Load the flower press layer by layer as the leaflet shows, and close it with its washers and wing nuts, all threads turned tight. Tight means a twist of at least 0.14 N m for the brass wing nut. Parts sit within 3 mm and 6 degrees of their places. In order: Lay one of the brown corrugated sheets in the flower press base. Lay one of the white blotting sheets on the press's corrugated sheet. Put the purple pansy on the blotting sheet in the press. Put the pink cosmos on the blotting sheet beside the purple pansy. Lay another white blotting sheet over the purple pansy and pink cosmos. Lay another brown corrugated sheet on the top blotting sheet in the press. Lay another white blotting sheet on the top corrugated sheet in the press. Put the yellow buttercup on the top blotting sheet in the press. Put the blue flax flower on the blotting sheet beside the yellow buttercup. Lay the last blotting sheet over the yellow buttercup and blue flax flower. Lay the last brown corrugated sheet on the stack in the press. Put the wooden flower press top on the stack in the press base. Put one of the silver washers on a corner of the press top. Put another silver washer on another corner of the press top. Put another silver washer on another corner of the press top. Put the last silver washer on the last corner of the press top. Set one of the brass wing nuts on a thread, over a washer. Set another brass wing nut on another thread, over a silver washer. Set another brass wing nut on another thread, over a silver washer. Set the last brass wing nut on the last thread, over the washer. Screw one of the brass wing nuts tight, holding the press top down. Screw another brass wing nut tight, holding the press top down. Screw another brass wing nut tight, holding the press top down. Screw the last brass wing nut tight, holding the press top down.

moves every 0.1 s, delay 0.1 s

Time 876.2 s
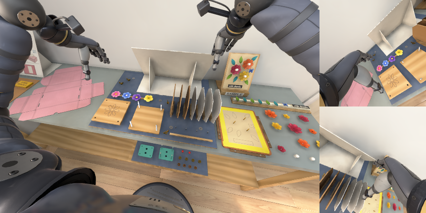C550 R554558363500600500530500596096t515488623i521606624m504606625r487607622l472604602e602539287 L440562353500600500470500404096t515512623i521394624m504394625r487393622l472396602e379564298 E517550

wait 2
Li501500500r500511501l500502501
Li502500500m501500500r500542494l502524507
Li502500500m502500500r502563467l506554496
Lr503549448l507560468
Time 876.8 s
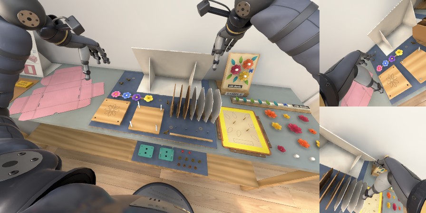C550 R554558363500600500530500596096t515488623i521606624m504606625r487607622l472604602e602539287 L440562353500600500470500404096t515512623i523395624m505394625r487425619l473412608e379564298 E517550

Ll505537455
Ll501510466
hold
Lr500500498l500498495
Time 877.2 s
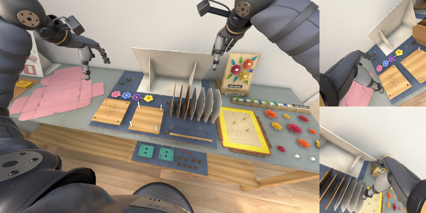C550 R554558363500600500530500596096t515488623i521606624m504606625r487607622l472604602e602539287 L440562353500600500470500404096t515512623i523394624m506394625r490460571l478462564e379564298 E517550

Lr500499496l501499497
Ri501500500r500489501l500498501
Ri502500500m501500500r500458494l502476507 Lr500500498l500500499
Rm502500500r502437467l506446496 Lr500500499
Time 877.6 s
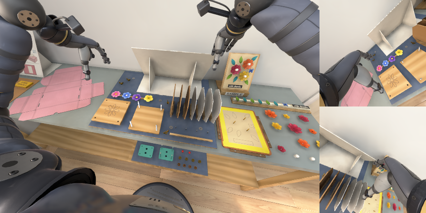C550 R554558363500600500530500596096t515488623i522605624m504606625r487598623l472602604e602539287 L440562353500600500470500404096t515512623i523394624m506394625r490460567l479461560e379564298 E517550

Rm502500500r503451448l507440468
Ri501500500r502479458l505463455
Rl501490466
hold
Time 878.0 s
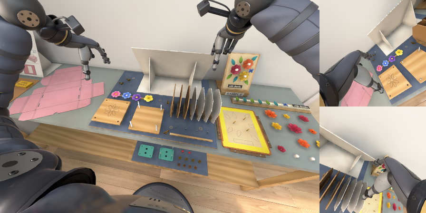C550 R554558363500600500530500596096t515488623i523605624m506606625r490540572l479537569e602539287 L440562353500600500470500404096t515512623i523394624m506394625r490460566l479461560e379564298 E517550

Rt500501500i500499500m500499500r500501495l500501494 Lt500499500i500502500m500501500
R500499500t500509501i500488501m500491500 L500499500t500491501i500512501m500509500
Rt500512501i500485501m500488500 Lt500488501i501515501m500512500e498496498
Rt500515501i500487500m500488500 L500499500t500486501i501513500m500512500
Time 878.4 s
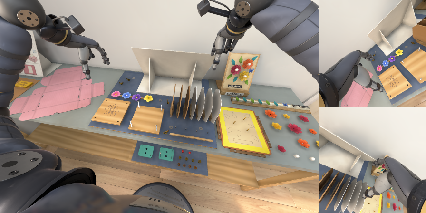C550 R554558363500600500530500596090t515494624i524597625m506601625r490540566l478539560e602539287 L440561353500600500470500404090t515507624i523403625m506400625r490460566l479461560e379564298 E517550

Rt500513500i500489500m500488500 Lt500490500i500505500m500511500
Rt500513500i500488500m500488500 Lt500496500i500503500m500505500
Rt500514500i500488500m500488500 Lt500499500i500502500m500501500
Rt500512500i500488500m500488500 Lt500499500i500501500m500501500
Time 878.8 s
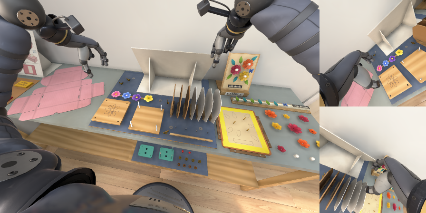C550 R554558363500600500530500596057t515511624i524581625m506585625r490540566l478539560e602539287 L440561353500600500470500404069t515495624i524412625m506411625r490460566l479461560e378563298 E517550

R500499500t500510500i500488500m500488500
R500496499t500509500i500488500m500488500 L500497499e499496499
R500491499t500509500i500489500m500488500e500491500 L500491499e499490499
R500484500t500510500i500494500m500492500e500485500 L500484500e499483499
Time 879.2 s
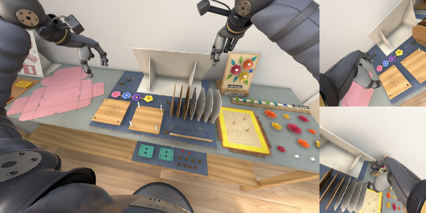C550 R554557362500600500530500596029t515524625i524566626m506569626r490540566l478539560e602540287 L440561352500600500470500404067t515494624i524413625m506412625r490460566l479461560e378563297 E517550

R501478500t500504500i500497500m500494500e500480500 L500478500e501480501
R500474500t500504500e499476500 L500474500e502478503
R500475500t500502499i500498499m500498499e499476500 L501474500e502479504
R500478500t501509497i499495498m500496498r500500498l501501498e500479500 L501478500e502480503
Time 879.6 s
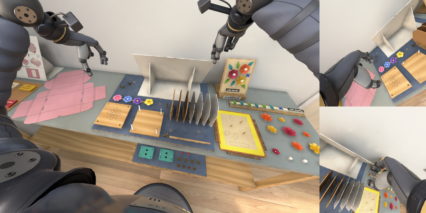C550 R554556363500600500530500596016t515531625i524561626m506562626r490540566l478539560e602540288 L440560353500600500470500404067t515494624i524413625m506412625r490460566l479461560e379564298 E517550

R500479500t500501500i500501500m500499500r500499500l501500500e500479500 L500480500e500480500
R500479500i500502501r500500501e500479500 L500480500e499479499
R500481499r500500501l500500501e501481500 L500480499e499480499
R500479499e501479500 L500479499e500479499
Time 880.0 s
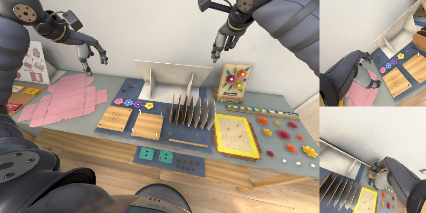C550 R554556363500600500530500596013t515533624i523561625m506560625r490540566l479539560e602539288 L440559353500600500470500404067t515494624i524413625m506412625r490460566l479461560e379563299 E517550

R501478500e500478500 L500478500e500477499
R501476500e500477500 L500476500e500476500
R500477500e500477500 L500477500e500477500
R500477500e500477500 L500477500e500477500
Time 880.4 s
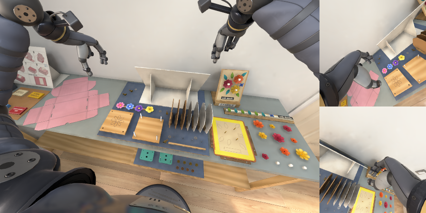C550 R554556363500600500530500596013t515533624i523561626m506560625r490540566l479539560e602538288 L440560353500600500470500404067t515494624i524413625m506412625r490460566l479461560e379563299 E517550

R500480500e501479500 L500480500e498477498
R500485500e501482499 L500485499e497478494
R500492499 L500492499e498486496
hold
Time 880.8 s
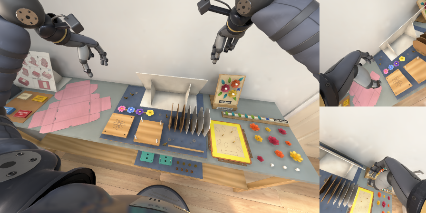C550 R554557363500600500530500595013t515533624i523561626m506560625r490540566l479539560e602540288 L440561352500600500470500404067t515494624i524413625m506412625r490460566l479461560e378563298 E517550

hold
R500500501
hold
hold
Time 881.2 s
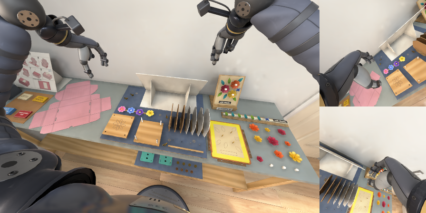C550 R554558363500600500530500595013t515533624i523561626m506560625r490540566l479539560e602539287 L440562352500600500470500404067t515494624i524413625m506412625r490460566l479461560e378563297 E517550

B500500499
B499500494
B498500488
B497500481
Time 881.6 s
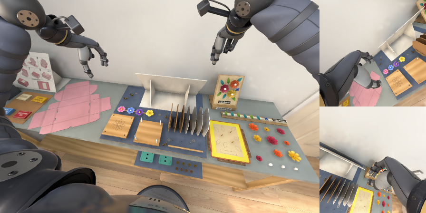C550 R554558363500600500530500596013t515533624i523561626m506560625r490540566l479539560e602539288 L440562353500600500470500404067t515494624i524413625m506412625r490460566l479461560e378563296 E517550

B497500474
R502499499 L502499500 B496500468
B495500463
B494500457
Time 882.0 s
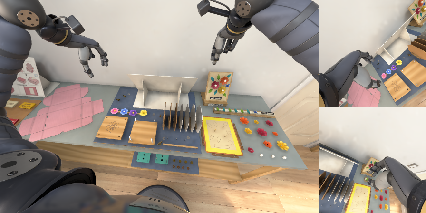C550 R554558363500600500530500595013t515533624i523561626m506560625r490540566l479539560e601539289 L440561353500600500470500404067t515494624i524413625m506412625r490460566l479461560e377563296 E517550

R500500499 B493500451
B492500446
R501500499 B492500441
B491501437
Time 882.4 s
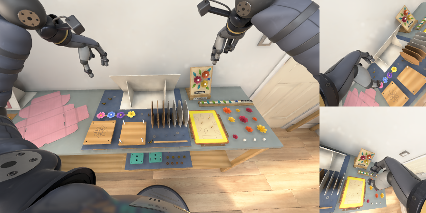C550 R554558362500600500530500596013t515533624i523561626m506560625r490540566l479539560e601539290 L440562353500600500470500404067t515494624i524413625m506412625r490460566l479461560e377563295 E517550

L501500500 B490501432
R501500499 B490501429
L501499499 B490501426
B489501423
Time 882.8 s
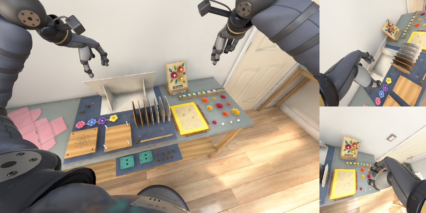C550 R555558362500600500530500596013t515533624i523561626m506560625r490540566l479539560e601539291 L440562353500600500470500404067t515494624i524413625m506412625r490460566l479461560e377563295 E517550

B489501420
R500499499 B489501417
B488501416
B488501415
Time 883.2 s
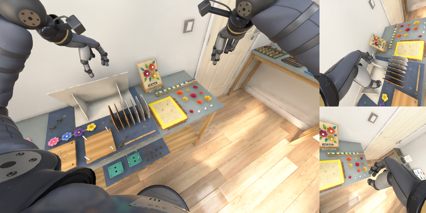C550 R555558362500600500530500596013t515533624i523561626m506560625r490540566l479539560e601539291 L441562353500600500470500404067t515494624i524413625m506412625r490460566l479461560e377563295 E517550

B488501414
B488501413
B488501414
B488501415
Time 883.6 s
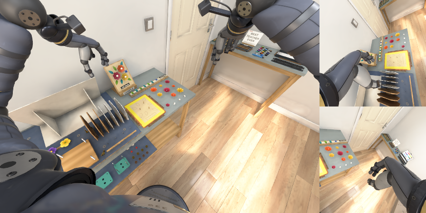C550 R555558362500600500530500596013t515533624i523561626m506560625r490540566l479539560e601539291 L440561353500600500470500404067t515494624i524413625m506412625r490460566l479461560e376563295 E517550

B488501416
B488501418
B489501420
B489501423
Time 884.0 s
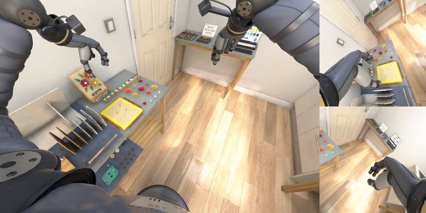C550 R555558362500600500530500596013t515533624i523561626m506560625r490540566l479539560e601539291 L440561353500600500470500404067t515494624i524413625m506412625r490460566l479461560e377563295 E517550

B490501426
B490501429
B491501433
B491501437
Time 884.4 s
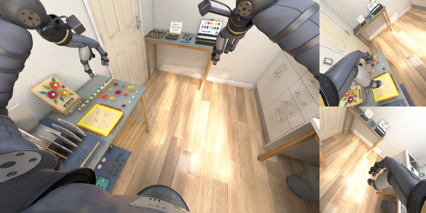C550 R555558362500600500530500596013t515533624i523561626m506560625r490540566l479539560e601539290 L440561353500600500470500404067t515494624i524413625m506412625r490460566l479461560e377563295 E517550

B492501442
R499500500 B493501447
B494501453
L499500500 B494501458
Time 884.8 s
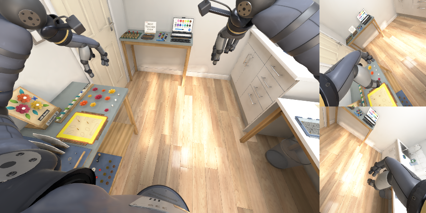C550 R555558362500600500530500596013t515533624i523561626m506560625r490540566l479539560e601539289 L440561353500600500470500404067t515494624i524413625m506412625r490460566l479461560e377563296 E517550

B495501464
R499499500 L499500499 B496501470
B497501476
B497501481
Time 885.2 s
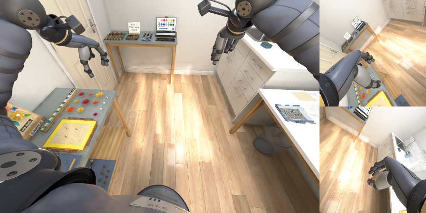C550 R554558363500600500530500596013t515533624i523561626m506560625r490540566l479539560e602539289 L440561353500600500470500404067t515494624i524413625m506412625r490460566l479461560e378563297 E517550

L499500500 B498500488
R499500500 B499500495
B498500502
B494500511
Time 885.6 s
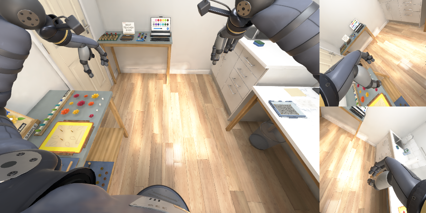C550 R554558363500600500530500596013t515533624i523561626m506560625r490540566l479539560e602539287 L440561353500600500470500404067t515494624i524413625m506412625r490460566l479461560e378563298 E517550

B488500521
R498499498 L498499498 B483500532
R497498497 L497499496 B478500542
R497498498 L497499497 B473499552
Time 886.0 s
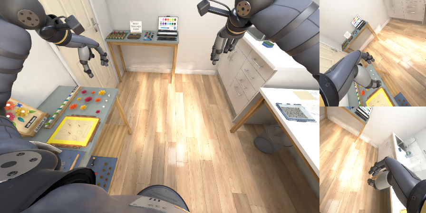C550 R554558363500600500530500596013t515533624i523561626m506560625r490540566l479539560e603539286 L440561353500600500470500404067t515494624i524413625m506412625r490460566l479461560e379563300 E517550

R498499499 B468498560
B465498567
L499499498 B461497571
R500499498 B458497577
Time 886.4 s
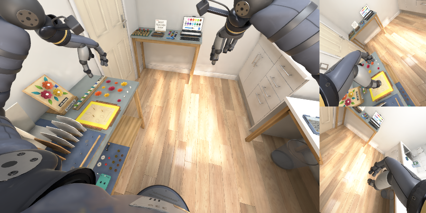C550 R554558363500600500530500596013t515533624i523561626m506560625r490540566l479539560e604539286 L440562352500600500470500404067t515494624i524413625m506412625r490460566l479461560e381562301 E517550

L499499497 B456496581
B455496583
B453496584
B452496583
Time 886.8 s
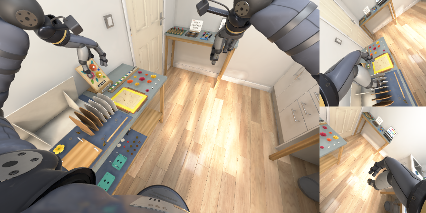C550 R554558363500600500530500596013t515533624i523561626m506560625r490540566l479539560e605539287 L439562352500600500470500404067t515494624i524413625m506412625r490460566l479461560e381562302 E517550

B453496583
R501499499 B454496582
B455496578
B457496574
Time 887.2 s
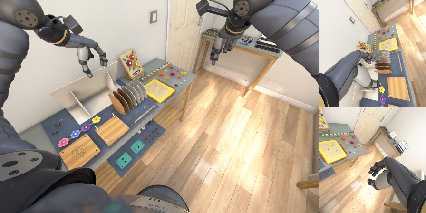C550 R554558363500600500530500596013t515533624i523561626m506560625r490540566l479539560e605539287 L439562352500600500470500404067t515494624i524413625m506412625r490460566l479461560e381562302 E517550

B460496568
B464497562
R503501499 B468497554
L503500501 B472498547
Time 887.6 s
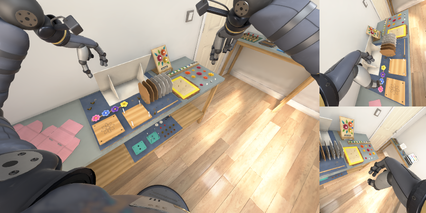C549 R554557363500600500530500596013t515533624i523561626m506560625r490540566l479539560e604539288 L440561352500600500470500404067t515494624i524413625m506412625r490460566l479461560e380562301 E517550

L503500502 B476498539
R502500501 B481498530
L502500501 B486498523
B492499514
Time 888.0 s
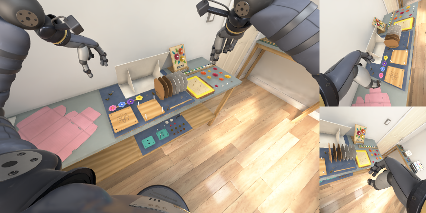C549 R554557363500600500530500596013t515533624i523561626m506560625r490540566l479539560e603539288 L440561353500600500470500404067t515494624i524413625m506412625r490460566l479461560e379562299 E517550

R503501501 L503501502 B498499507
B504499511
B510499525
R499501502 L499500501 B517499542
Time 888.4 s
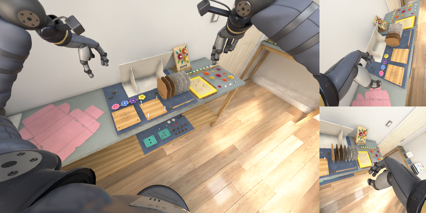C549 R554558363500600500530500595013t515533624i523561626m506560625r490540566l479539560e602539287 L440561353500600500470500404067t515494624i524413625m506412625r490460566l479461560e378563298 E517550

B524500557
R496501503 L496501501 B529501569
R497501503 B532501577
L499501501 B534502581
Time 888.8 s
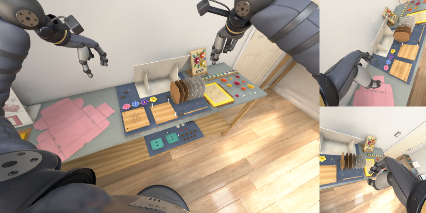C550 R554558363500600500530500596013t515533624i523561626m506560625r490540566l479539560e602539288 L440561352500600500470500404067t515494624i524413625m506412625r490460566l479461560e378562297 E517550

B535502583
B534503582
B531502575
B527502565
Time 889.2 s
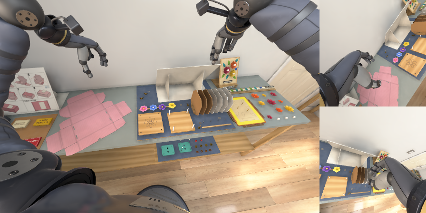C550 R554558363500600500530500596013t515533624i523561626m506560625r490540566l479539560e603539283 L439562352500600500470500404067t515494624i524413625m506412625r490460566l479461560e379562298 E517550

B522502553
R502499497 B516501539
L502498498 B509501521
R502499497
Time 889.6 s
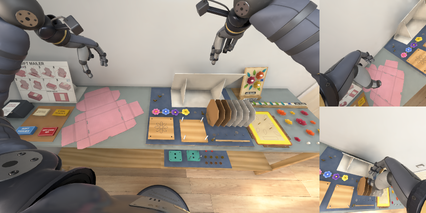C550 R554558363500600500530500596013t515533624i523561626m506560625r490540566l479539560e602539287 L440562352500600500470500404067t515494624i524413625m506412625r490460566l479461560e378562296 E517550

R503499497 L502499498
hold
hold
hold
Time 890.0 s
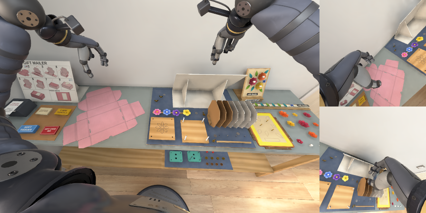C549 R554558363500600500530500596013t515533624i523561626m506560625r490540566l479539560e602539288 L440561353500600500470500404067t515494624i524413625m506412625r490460566l479461560e378563297 E517550

hold
hold
hold
B500500500 E498500
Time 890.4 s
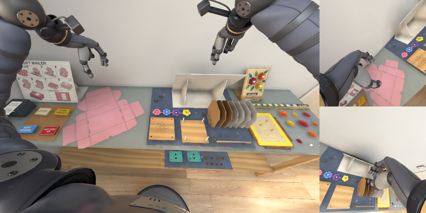C550 R554558362500600500530500596013t515533624i523561626m506560625r490540566l479539560e602539287 L440562352500600500470500404067t515494624i524413625m506412625r490460566l479461560e378563297 E517550

E481503
E453507
E425511
E412513
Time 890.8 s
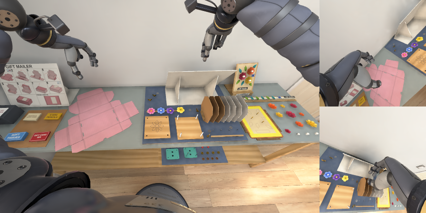C550 R540557368500600500519500598013t515533624i523561626m506560625r490540566l479539560e596539298 L427561346500600500481500402067t515494624i524413625m506412625r490460566l479461560e372562284 E511551

E421511
E448507
hold
hold
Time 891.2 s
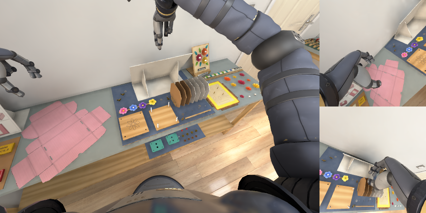C553 R497557374500600500488500599013t515533624i523561626m506560625r490540566l479539560e571538325 L396560319500600500512500401067t515494624i524413625m506412625r490460566l479461560e362562243 E493553

hold
hold
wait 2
L504502508500498499500
L509505519500496497500e504505521
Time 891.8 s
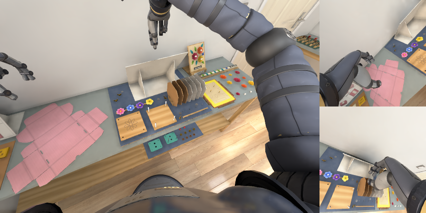C553 R494557374500600500487500599013t515533624i523561626m506560625r490540566l479539560e570538326 L395560317500600500513500401067t515494624i524413625m506412625r490460566l479461560e362562241 E492553

L515508533501495495500e507507531
L520510543501493494500
L524512550501491492500
L526513554502490492500
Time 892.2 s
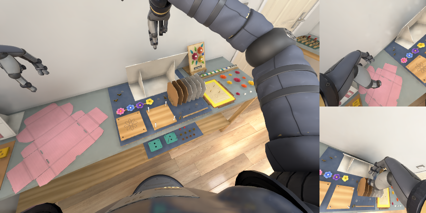C553 R494556374500600500487500599013t515533624i523561626m506560625r490540566l479539560e570538326 L402564332508600501523499403067t515494624i524413625m506412625r490460566l479461560e368567260 E492553

L527514555502489492500
L527514555502489491500
L527513555502489491500
L526514556502490491500
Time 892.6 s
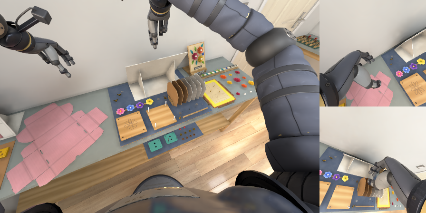C553 R494557374500600500487500599013t515533624i523561626m506560625r490540566l479539560e570538326 L413569353519598504536497407067t515494624i524413625m506412625r490460566l479461560e377571275 E492553

L526514556502490492500
L526514555502489492500
L527514555503489491500
L527514555503489491500
